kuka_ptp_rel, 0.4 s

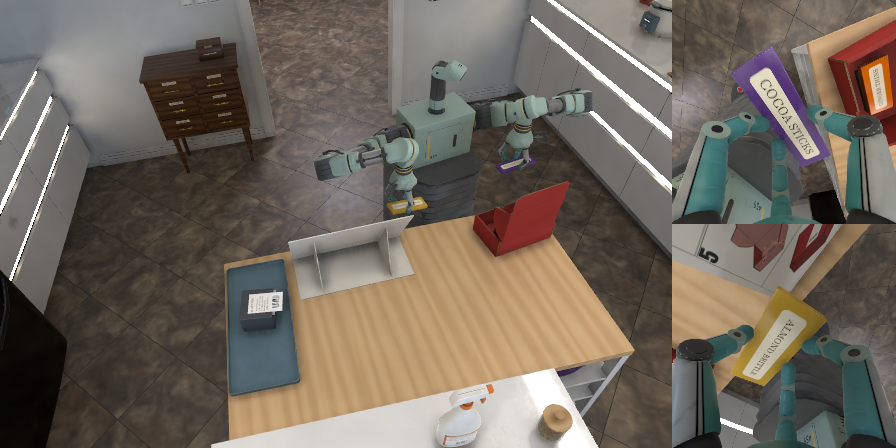R joints 123 64 -90 125 -109 133 16, 335 -299 166, 0 0 -100, -100 -1 0, 52, tips 0 -46 147, 21 20 144, -20 18 144. L joints 116 45 -77 128 -101 128 44, 321 186 175, 0 0 -100, 100 1 0, 42, tips 0 38 147, 17 -17 143, -17 -17 143. Torso joints 245. Base. Camera 1455 -883 1370, -67 19 -72, 35 93 -8

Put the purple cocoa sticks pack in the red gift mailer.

R: GRIP(37.3)
L: PTP_REL {A1 0.01, A2 -0.02, A3 0.04, A4 0.04, A5 0.03, A6 0.00, A7 0.07}
L: GRIP(27.1)
SET_base({forward 10.6, left 55.2, turn_left -0.09})
